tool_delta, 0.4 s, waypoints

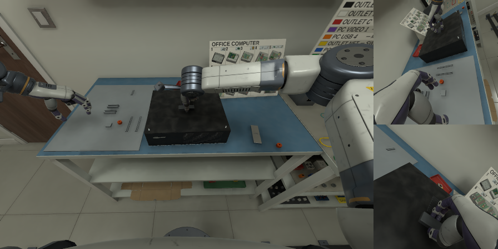R -1 399 467, 1 100 5, -5 -5 100, 18, tips 15 30 124, 24 64 125, 7 64 125, -10 43 56, -22 42 50. L -422 362 379, 0 100 0, -84 1 -54, 66, tips 15 -6 124, 23 -87 126, 6 -87 125, -10 -40 66, -21 -39 60. Base. Head 1 48. Camera 505, 0 74 67, 100 0 0

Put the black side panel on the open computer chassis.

R500500500501500500514t500491500i500509500m500508500r500500501l501499500 L500500500500500500500t500500500i500500500m500500500r500500499l500500500 B500500500
